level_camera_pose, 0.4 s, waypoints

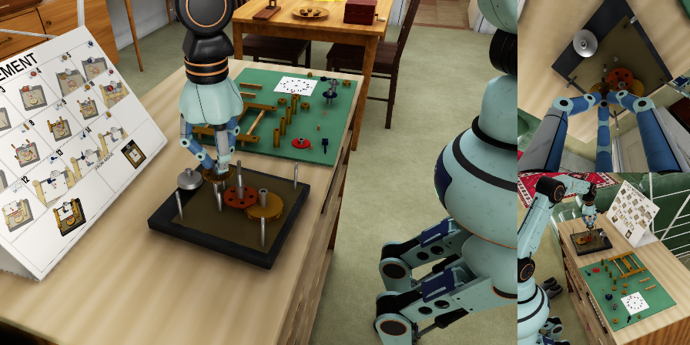R -73 367 507, 0 100 0, 99 0 -11, 10, tips 0 -12 146, 11 7 146, -12 7 146. Base. Camera 500, -1 61 79, 100 1 0
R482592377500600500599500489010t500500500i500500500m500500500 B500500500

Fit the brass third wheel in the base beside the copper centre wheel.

R481595376500600499600500490000t500507496i490495494m511494494
